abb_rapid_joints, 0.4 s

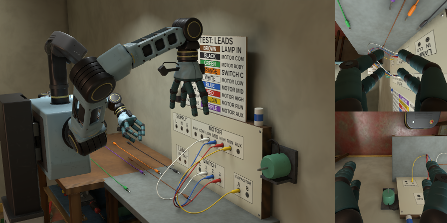R joints 18 136 4 93 -42 108 95, 321 -416 445, 0 0 -100, 0 100 0, 112, tips 19 -66 131, 19 66 131, -19 66 131, -19 -66 131. L joints 55 86 -59 102 134 -65 -162, 459 295 177, 20 -74 -64, 97 26 0, 22, tips 19 19 131, 19 -19 131, -19 -19 131, -19 19 131. Torso joints 683. Base. Camera -297 -1488 691, 45 87 -20, 89 -46 -3
T_ROB_R: MoveAbsJ [17.9,135.7,3.9,93.0,-42.5,108.5,95.1], vmax, fine, tool0;
T_ROB_R: g_MoveTo 111.7;
T_ROB_R: Set_thumb [18.6,-65.9,131.1];
T_ROB_R: Set_index [18.6,65.7,131.2];
T_ROB_R: Set_middle [-18.6,65.7,131.2];
T_ROB_R: Set_ring [-18.6,-65.7,131.2];
T_ROB_L: MoveAbsJ [55.5,86.2,-59.3,102.0,133.9,-65.0,-162.0], vmax, fine, tool0;
T_ROB_L: g_MoveTo 22.1;
T_ROB_L: Set_thumb [18.9,19.0,131.2];
T_ROB_L: Set_index [18.6,-19.3,131.3];
T_ROB_L: Set_middle [-18.6,-19.0,131.2];
T_ROB_L: Set_ring [-18.6,19.3,131.2];
Set_torso [683.4];
Set_base [0.0,0.0,0.0];

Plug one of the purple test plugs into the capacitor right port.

T_ROB_R: MoveAbsJ [18.1,135.5,3.7,92.8,-42.7,108.6,94.9], vmax, fine, tool0;
T_ROB_L: MoveAbsJ [55.5,86.2,-59.3,102.3,133.7,-64.8,-161.6], vmax, fine, tool0;
T_ROB_L: g_MoveTo 22.0;
T_ROB_L: Set_thumb [18.9,19.6,131.3];
T_ROB_L: Set_index [18.6,-20.0,131.5];
T_ROB_L: Set_middle [-18.6,-19.5,131.0];
T_ROB_L: Set_ring [-18.6,18.5,130.8];
Set_base [4.8,24.2,0.0];
